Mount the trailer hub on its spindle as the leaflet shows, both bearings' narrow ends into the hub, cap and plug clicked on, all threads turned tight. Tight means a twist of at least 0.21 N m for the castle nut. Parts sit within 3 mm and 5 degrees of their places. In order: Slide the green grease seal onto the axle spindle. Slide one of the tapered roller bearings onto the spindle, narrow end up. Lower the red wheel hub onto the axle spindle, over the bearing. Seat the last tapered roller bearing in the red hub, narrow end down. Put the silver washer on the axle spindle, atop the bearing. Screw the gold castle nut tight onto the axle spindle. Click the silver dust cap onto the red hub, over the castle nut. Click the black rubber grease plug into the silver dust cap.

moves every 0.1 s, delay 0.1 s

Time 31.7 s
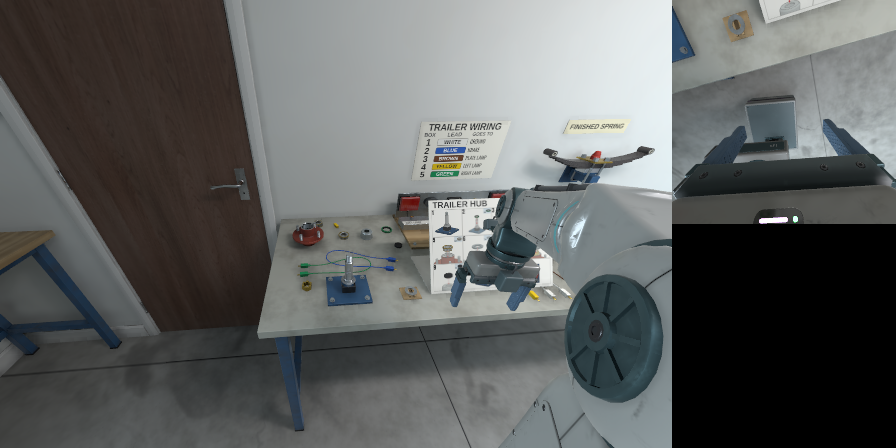C532 R581608338501600500600499493110e545527262

hold
R500497500
R500490500e500491500
R500482500e500482500
R500476500e500477500
R500474500e500478499
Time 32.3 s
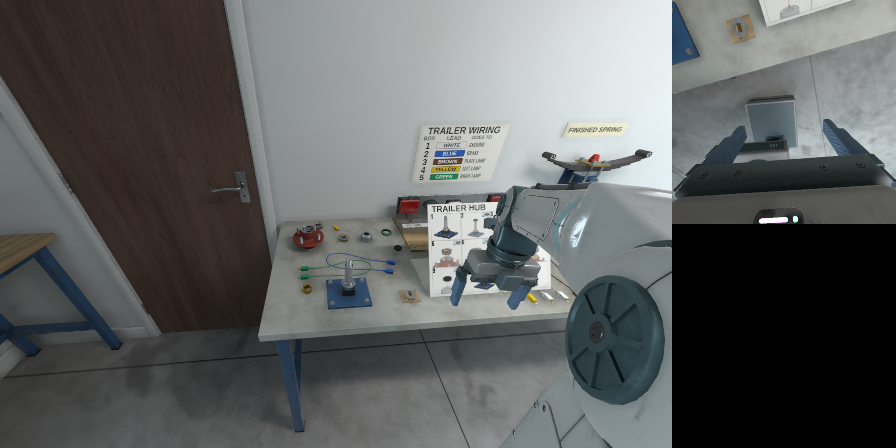C532 R581607338501600500600499493110e544529262

R500476500e500479499
R500480500e500479500
R500485500e500479502
R500492500e500486502
hold
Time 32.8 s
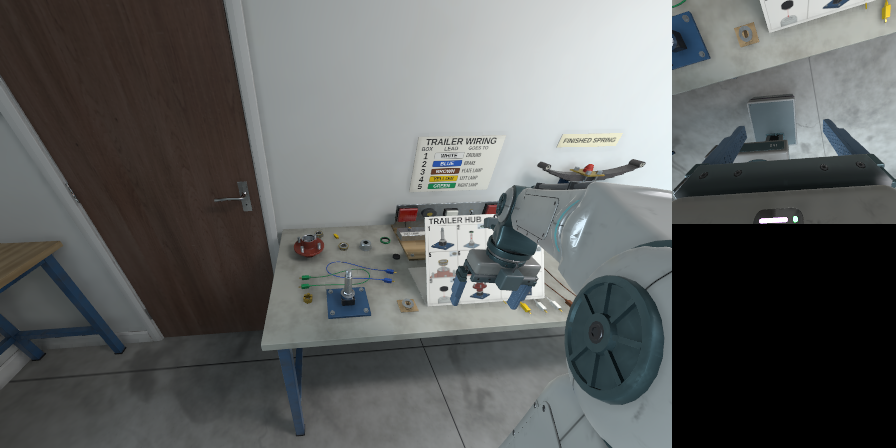C532 R581607338501600500600499493110e544528262

hold
hold
hold
hold
B506500506
B517500516
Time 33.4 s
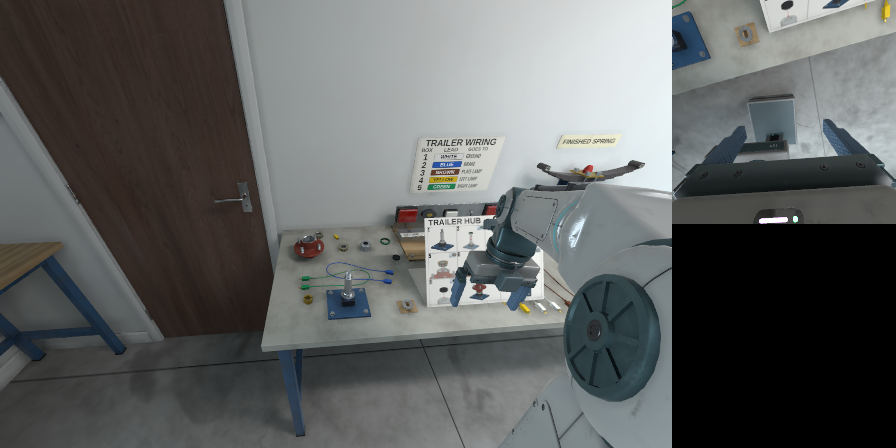C532 R581608338501600500600499493110e544527262

B531501531
B543502543
R499501501 B553503552
R499500501 B560503556
B563503559
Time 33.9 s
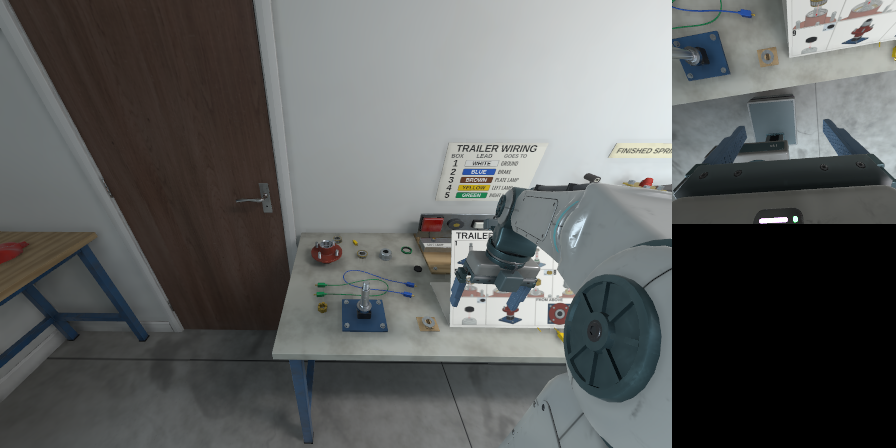C532 R581608338501600500600499493110e544527263

B564503560
R499500500 B561503559
B556503554
B548502546
B538502535
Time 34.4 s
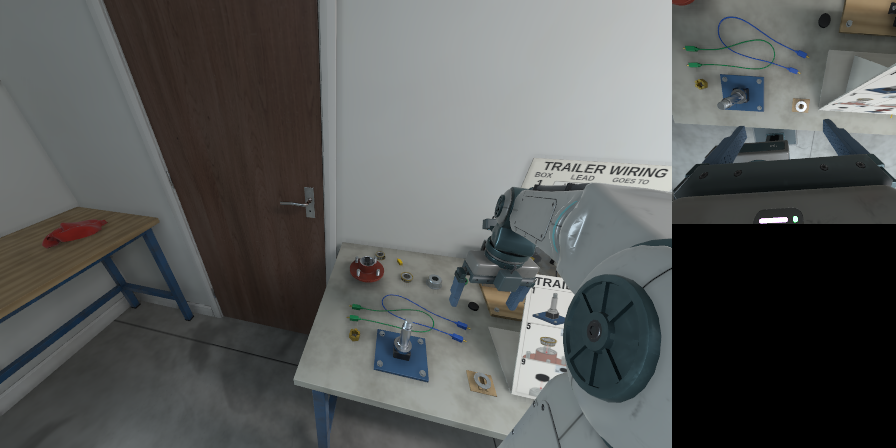C532 R581608338501600500600499493110e544527262

B525501523
R501499498 B511501510
hold
hold
hold
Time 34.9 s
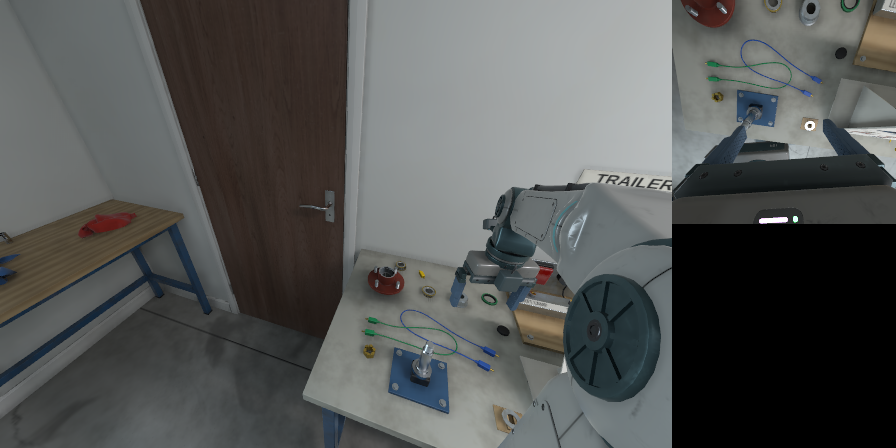C532 R581608338501600500600499493110e544527262

hold
hold
R511507506498496500460 B500500500
R522516513495493500460
R533525520493489500467
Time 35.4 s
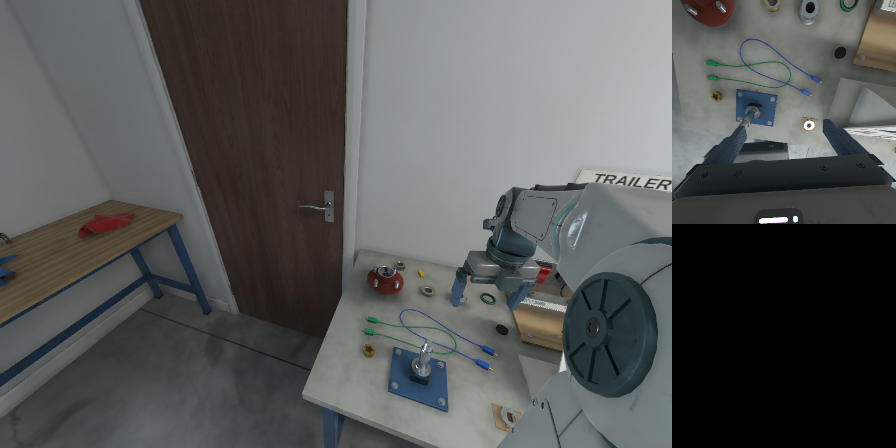C532 R583608339501600499600499495097e546527265

R538528523492487500500
R540529525491486499500
R540530527491486498500
R538530528491485498500
R537530529491485498500
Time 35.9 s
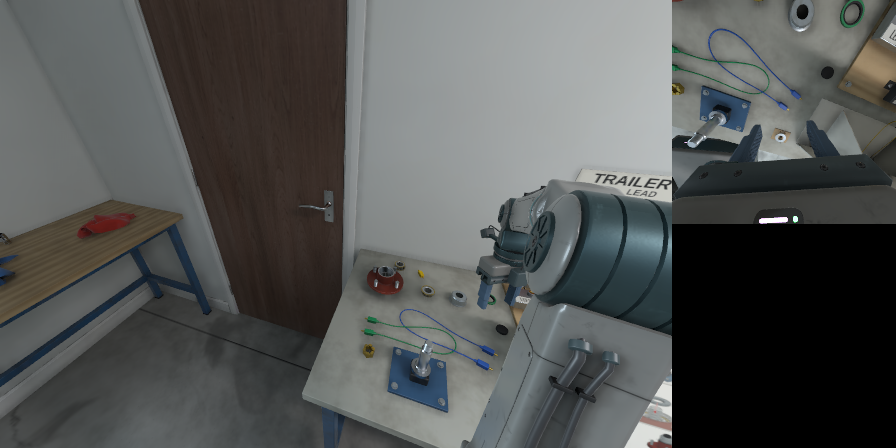C532 R602623351503599484598500518064e559534290

R536531532491485497500
R534531534491485496500
R531530537492485496500
R528529539492486495500
R525529542493486495500
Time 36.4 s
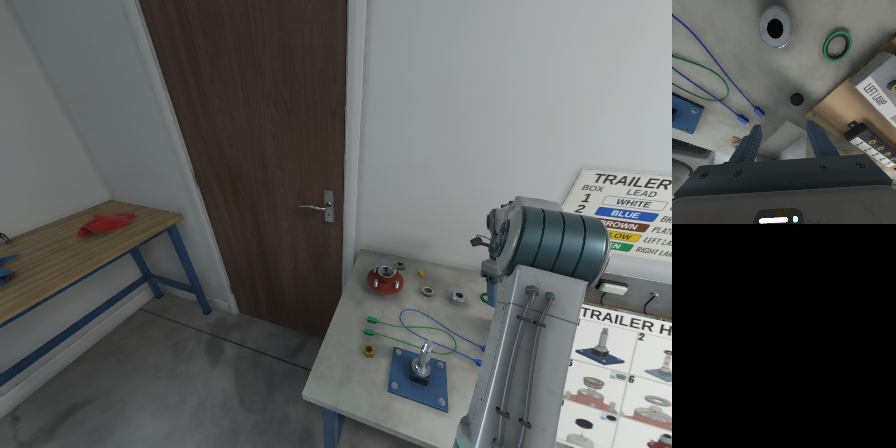C532 R621638369514594470590501544064e572552316

R522528543493486495500
R519527542494486495500
R517526538494488494500
R512523527496491496500
R506519515498495498500
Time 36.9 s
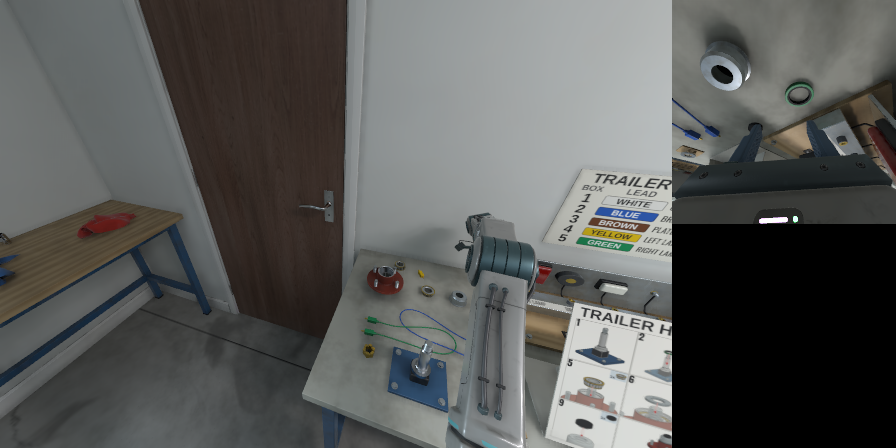C532 R632653390530588463577501564064e577579336

R503510505500498499500
hold
hold
hold
hold
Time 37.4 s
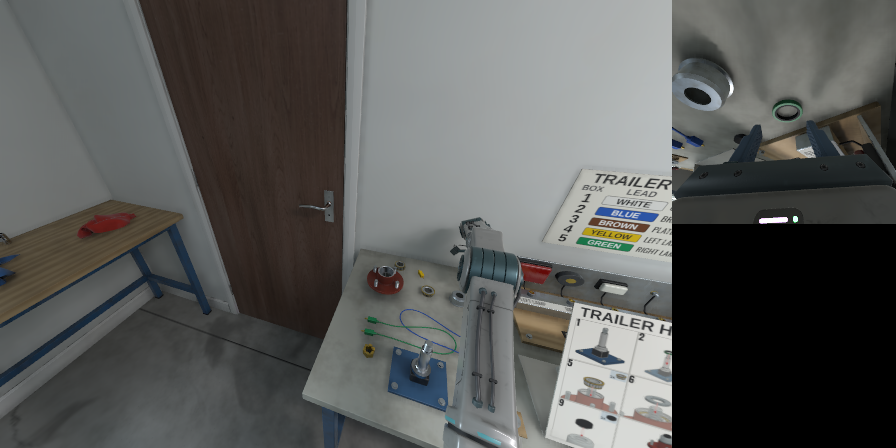C532 R634658394533587463574501567064e578586340

R503508500
R506515501
R506518501
R503514500
R500508499
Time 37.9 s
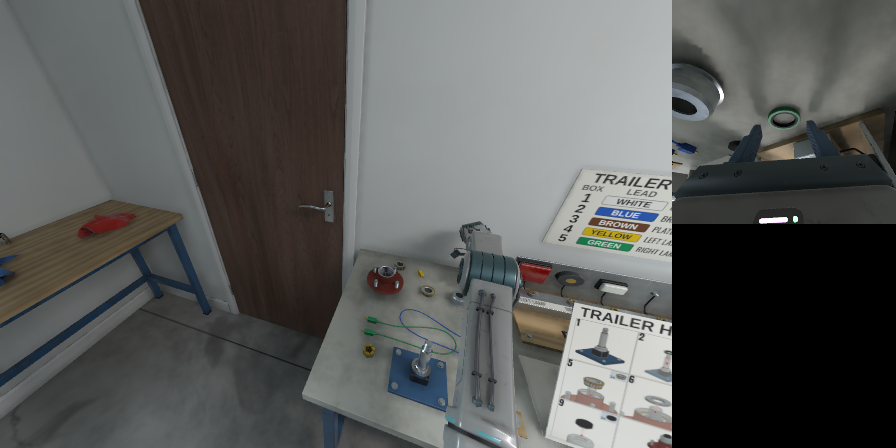C532 R636663395533587463574501567064e579589341

R500503500500500500460
R500501500500500500460
R500500500500500500460
R500501500500500500490
R500501500500500500490
R500501500500500500490
hold
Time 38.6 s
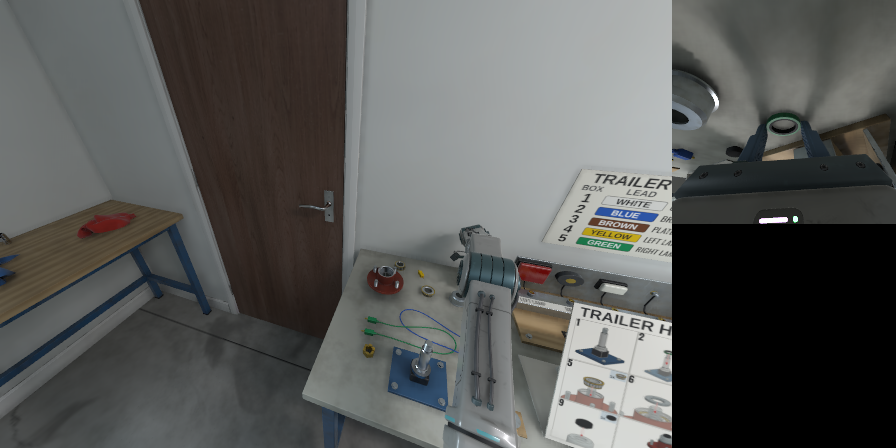C532 R636666395533587463574501567048e579591341

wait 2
R499488499
R496474498
R488461494
R478458489
R468462484
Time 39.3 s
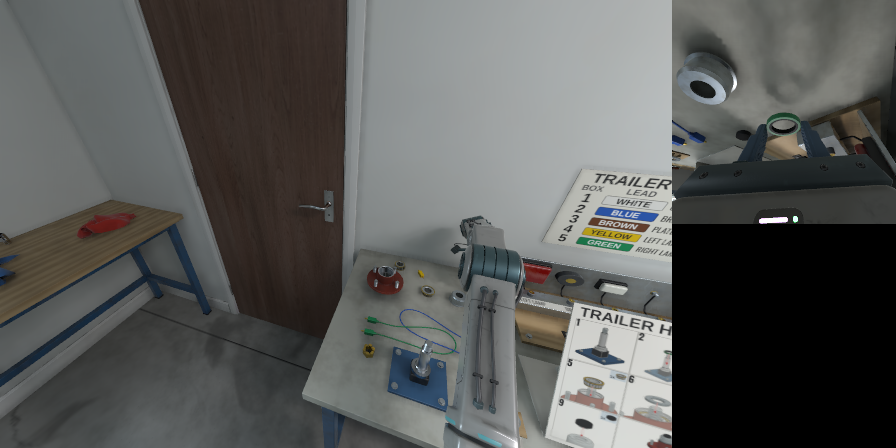C532 R632654393533587463574500567048e577584339

R460470481500500500500
R456479478
R454484476
R454487475
R455487474
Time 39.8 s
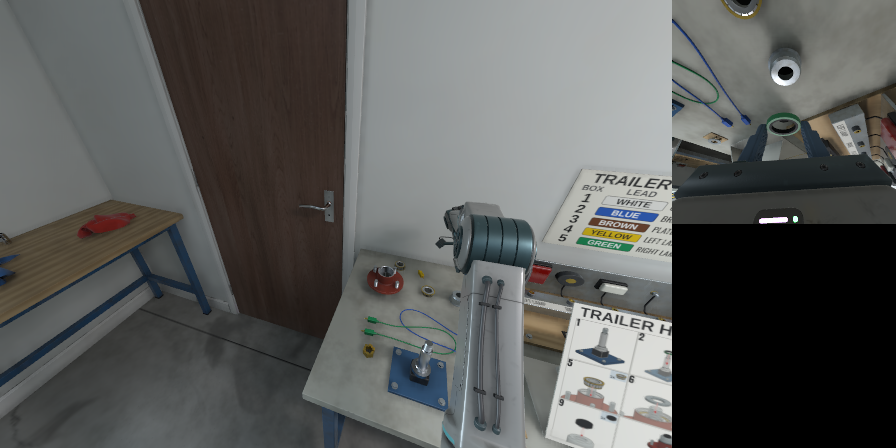C532 R611641381534587464574500568048e565560328

R456487472
R457486470
R458486469
R459486468
R461487465
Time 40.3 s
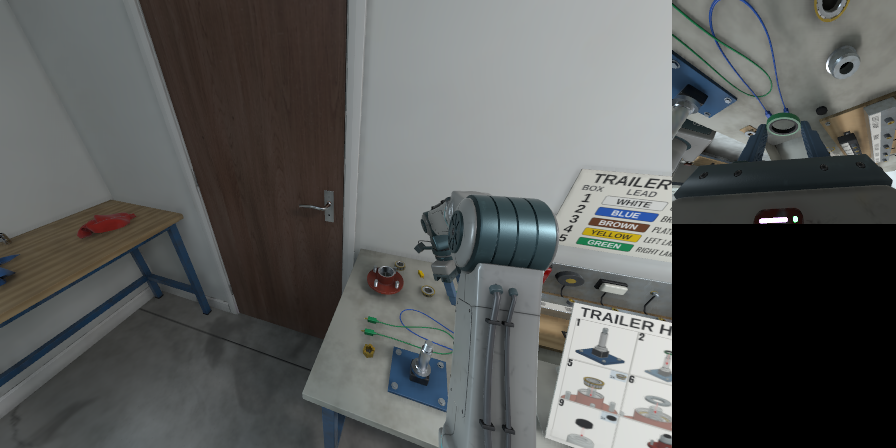C532 R588635365534587464573500568048e553545313

R463487463
R465486462
R467486460
R468487459
R469487459
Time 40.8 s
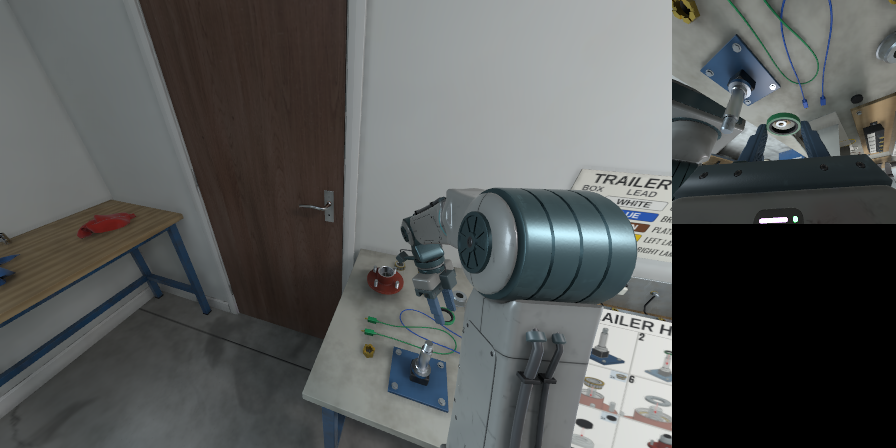C532 R569628345534587464573499568048e545534293

R470488462
R473491466
R481499475
R489506485
R495506494
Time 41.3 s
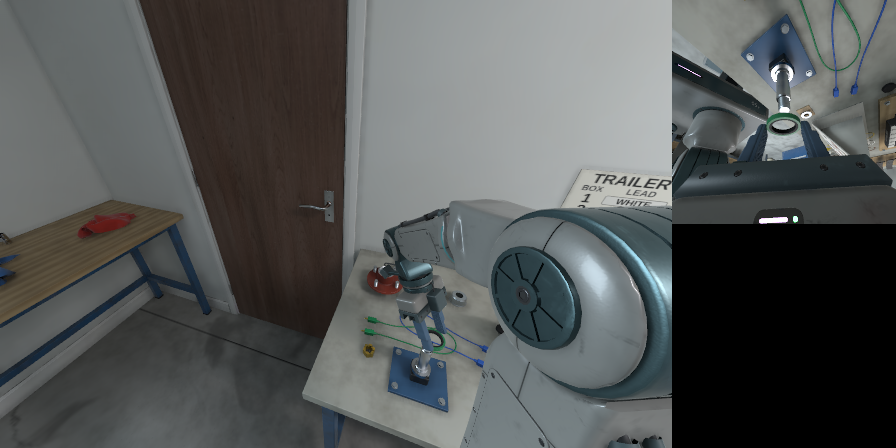C532 R557625328534587464573500568048e542529275

hold
hold
hold
R502505506
R503511511
R502522510
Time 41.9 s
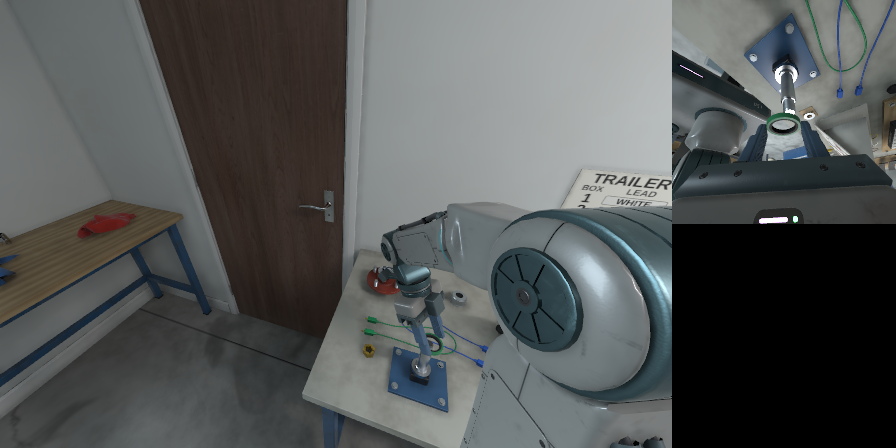C532 R556626328534587463574500568048e542529276

R501532504
R501538500
R500539499
R500534500
R500528500
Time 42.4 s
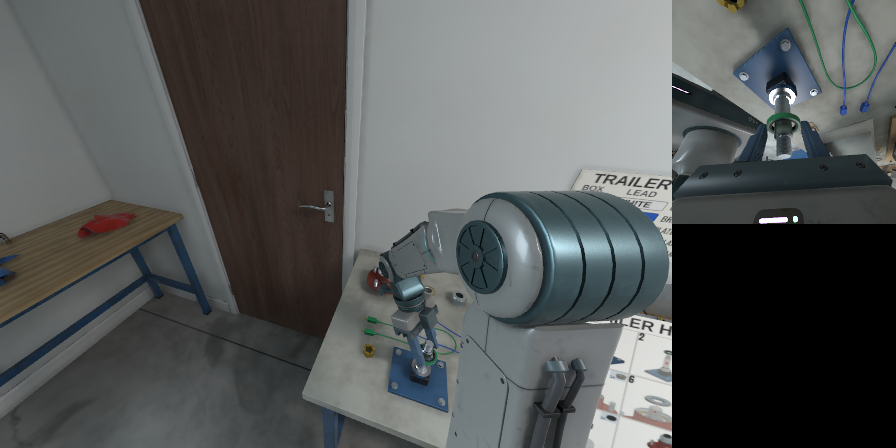C532 R556643330534587463574500568048e542532289

R500521500
R500517500
R500512500
R500511500
R500508500
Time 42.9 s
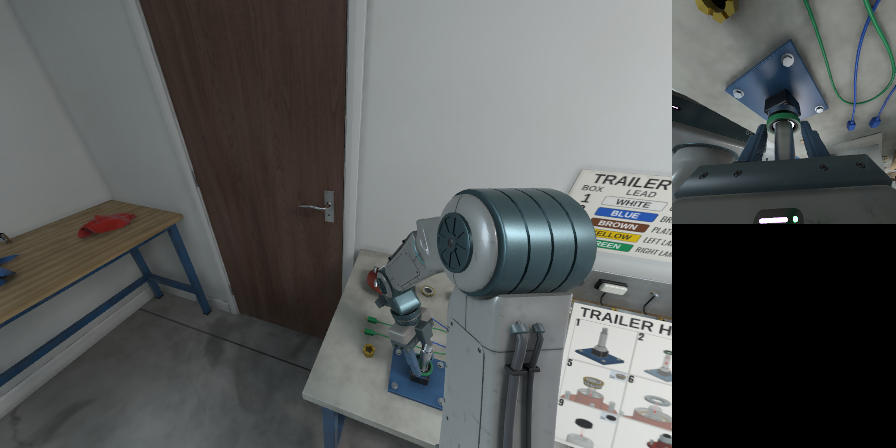C532 R556653330534587463573500568048e542535297

R500503499500500500510
R500501499500500500509
hold
hold
hold
hold
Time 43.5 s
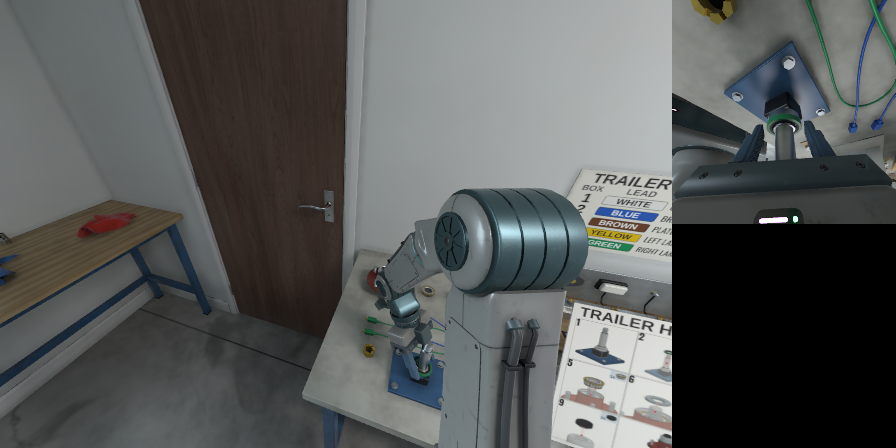C532 R556654330534586463573500568057e541535298

R499485503
R498471507501500501500
R492464519503499502500
R486466532503498503500
R480477544503497504500
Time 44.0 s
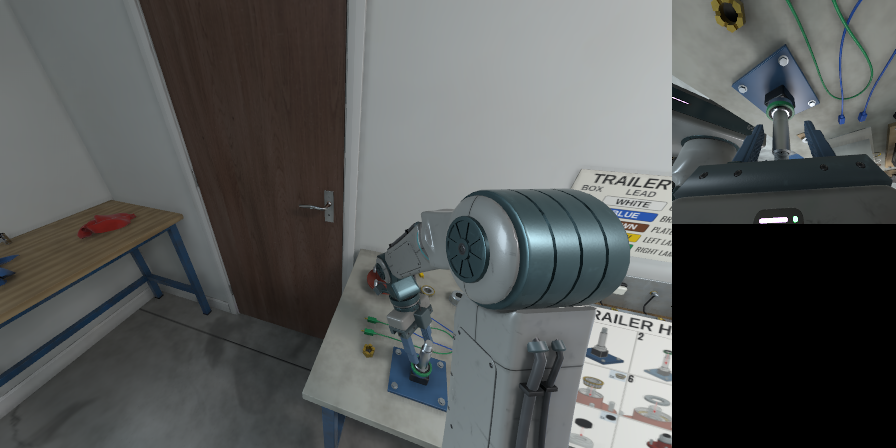C532 R554643336533588466573500569057e542533292

R477490551504496505503
R477500555505496505500
R479504556506496505500
R482505556506496506500
R486505557506496506500
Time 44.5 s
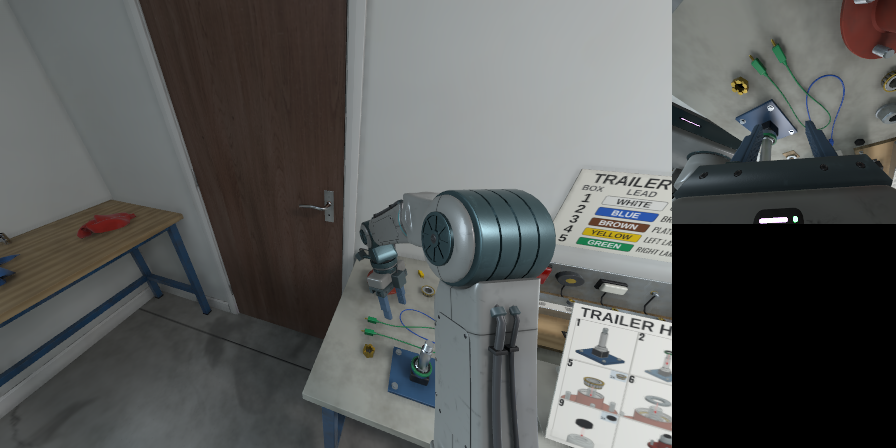C532 R543639363527593475568500573060e540538303

R492505559506496506500
R498505560506496506500
R506505559506496506500
R512505557506496507500
R520505555506496507500
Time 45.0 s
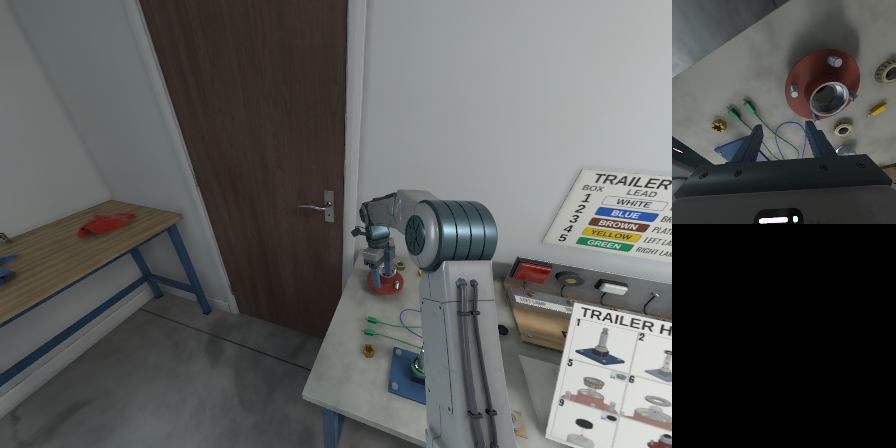C532 R541641393518597486562500578060e541550320

R527505552506496506500
R533505549505496506500
R535505547505496506500
R536508546505497506500
R535513543505497505500
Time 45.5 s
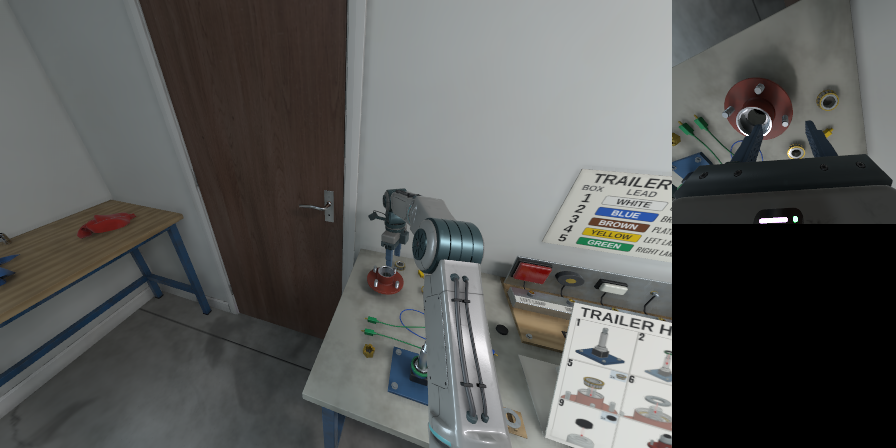C532 R555643420506600495557501582060e551567336

R530523536504497505500
R523531528503498504500
R513530517502499502500
R505524507
R501512501
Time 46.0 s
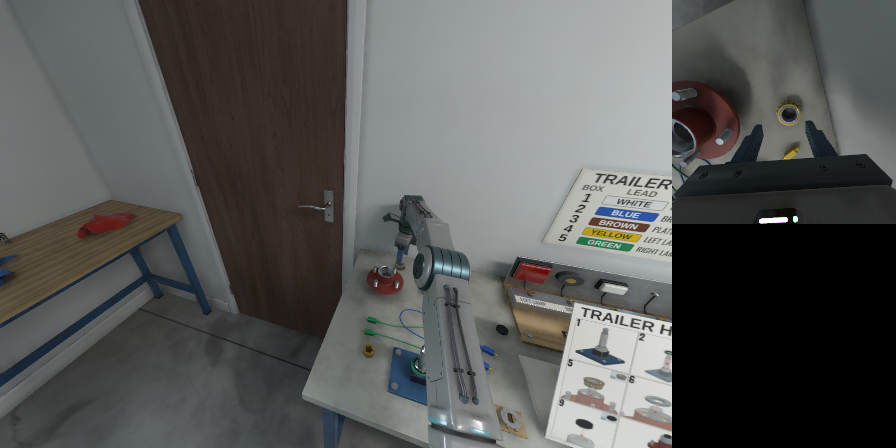C532 R567655435500600500554501584060e558592347

hold
hold
hold
R500504502500494500500
R500508504500488500500
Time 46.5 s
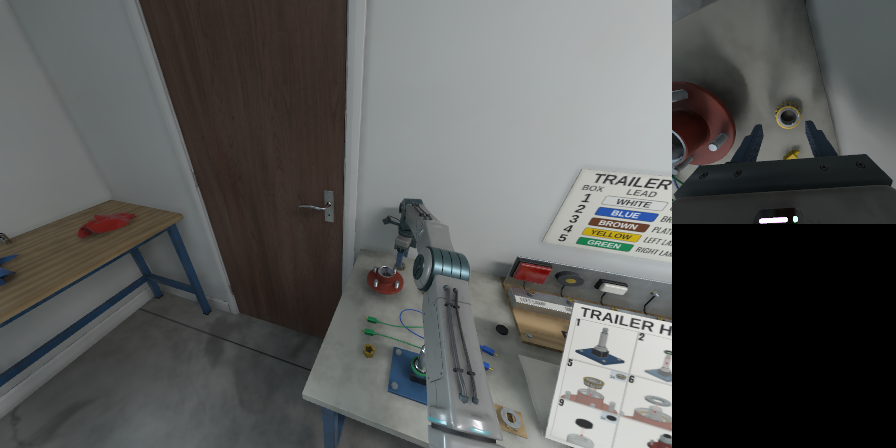C532 R567657435500600500553500585060e559592348

R500511506500485500500
R500511505500485500500
R500513503500489500500
R500514501500495500500
R500509501
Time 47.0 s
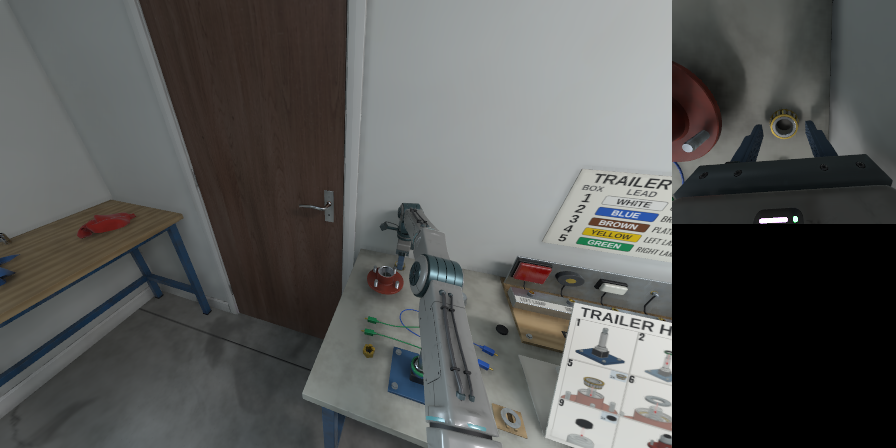C532 R567663437500600500532500595060e558600350

R500503500500500500460
R500500500500500500460
R500500500501500500460
R500501500501500500490
R500500500500500500490
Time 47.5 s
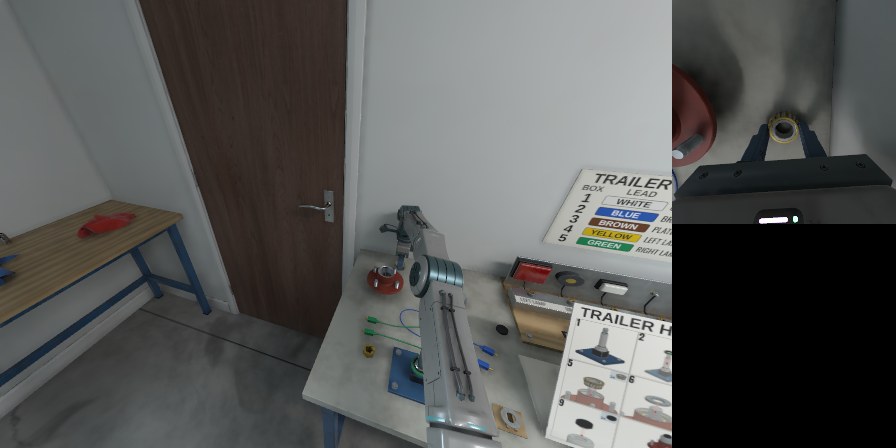C532 R567665438500600501532499595042e559600350

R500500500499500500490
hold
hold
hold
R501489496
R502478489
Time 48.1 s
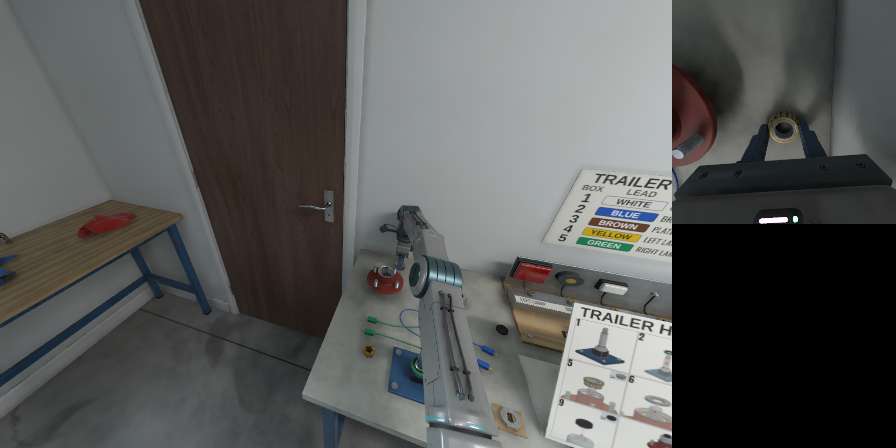C532 R567665437500600500532500595042e558601351

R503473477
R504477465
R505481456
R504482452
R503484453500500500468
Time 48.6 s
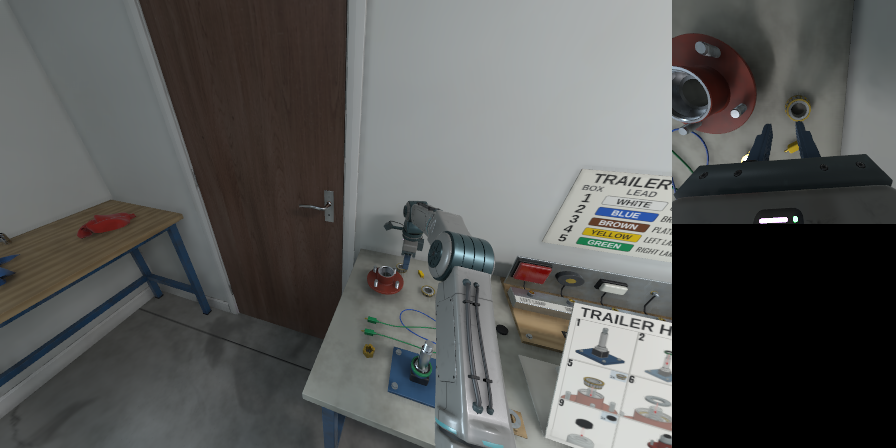C532 R569654424500600500532500595032e562575339

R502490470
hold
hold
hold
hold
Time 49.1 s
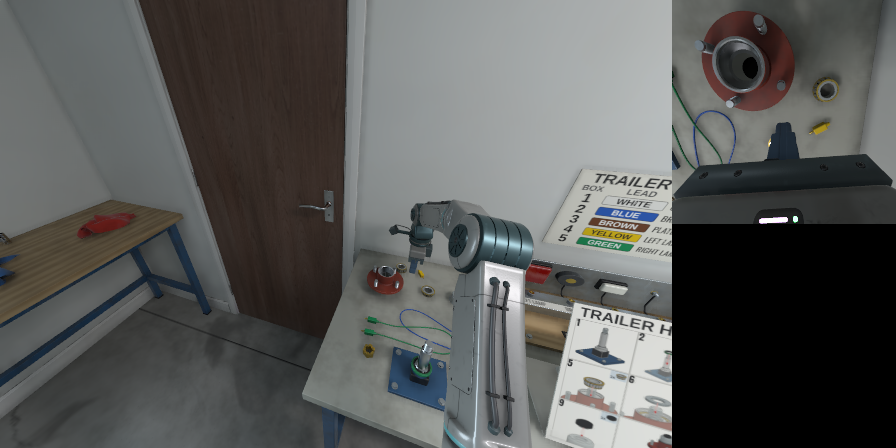C532 R570650411500600501532499595000e564561329

R499502510500500500540
R498504521500500500540
R497507533500499500540
R496509538500499500527
R496511538
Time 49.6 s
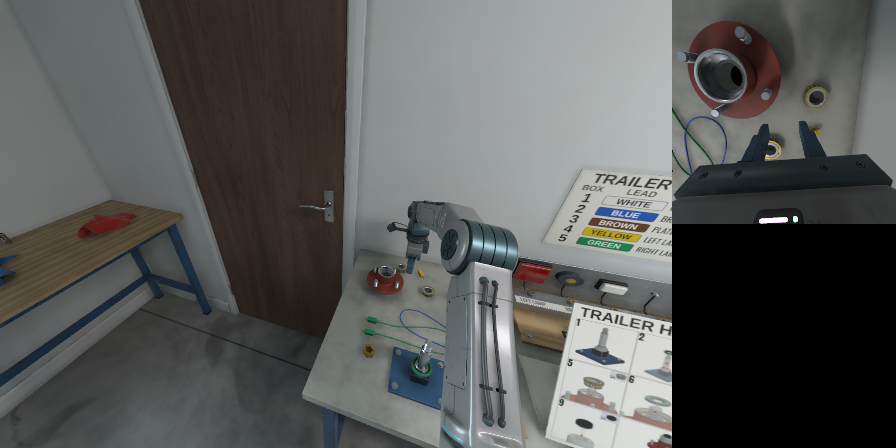C532 R569651419500600500531500595041e563569335

R497511533
R498512521500499500500
R499512511
R499507504
hold
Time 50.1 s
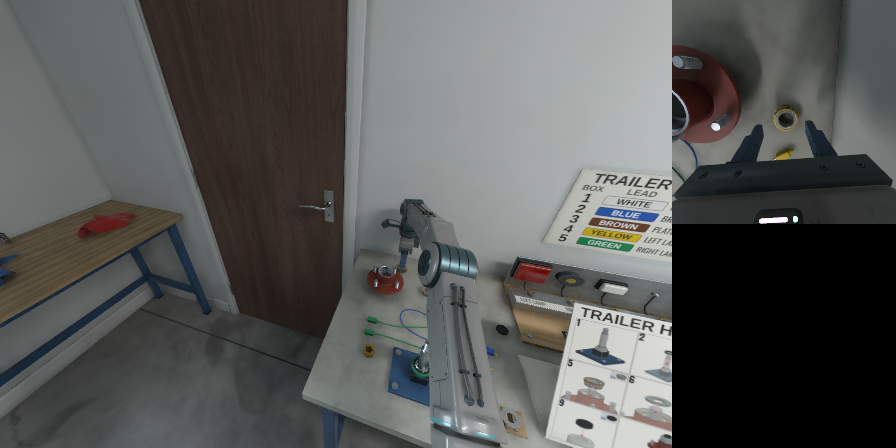C532 R568657433500600500530500595060e560589346

hold
hold
R501508501
R502516501
R502519501
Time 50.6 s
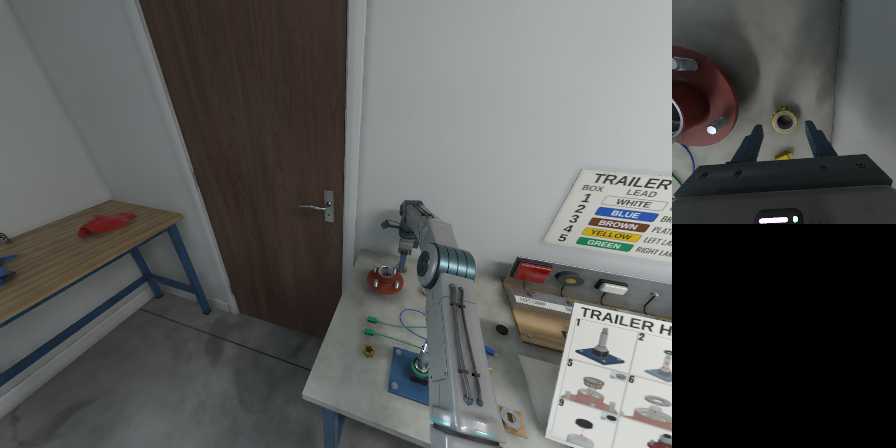C532 R567659434500600500530500595060e560590347

R501514500
R500508500
R500503500500500500460
R500500500500500500460
R500500500500500500460
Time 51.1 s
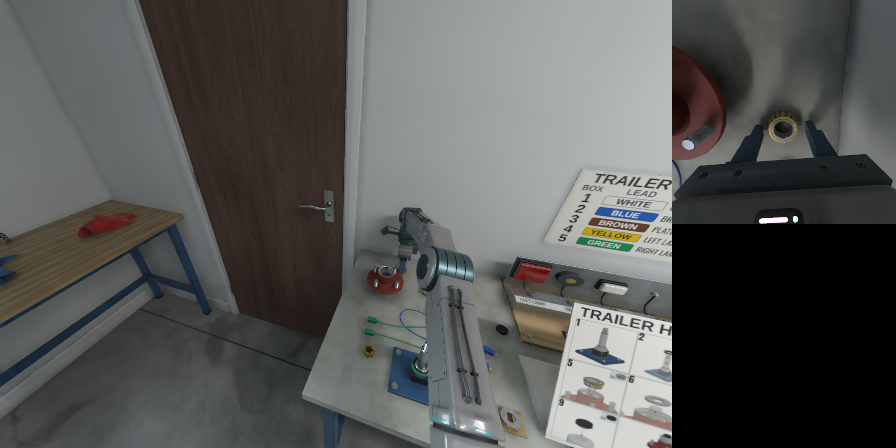C532 R568665434500600500530500595050e561592348

R500500500500500500490
R500500500500500500490
R500500500500500500490
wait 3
R500493500
R500487500
R500488500
hold
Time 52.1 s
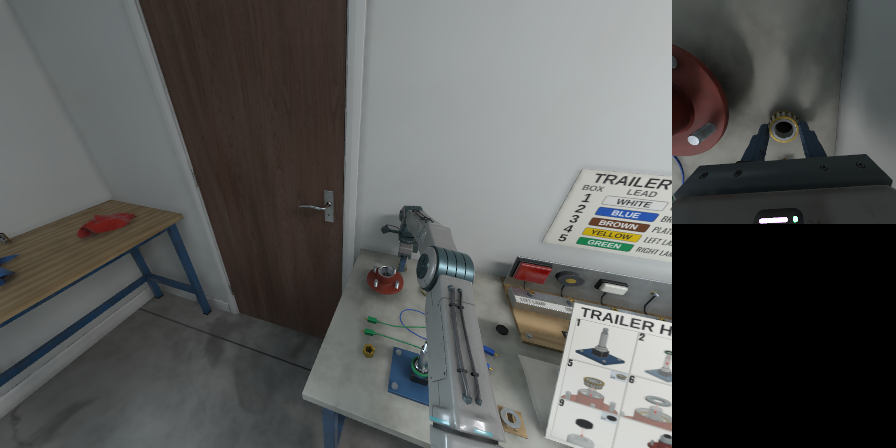C532 R568663434500600500530500595042e560592347

hold
R500487494
R501475487
R504471471
R505477457
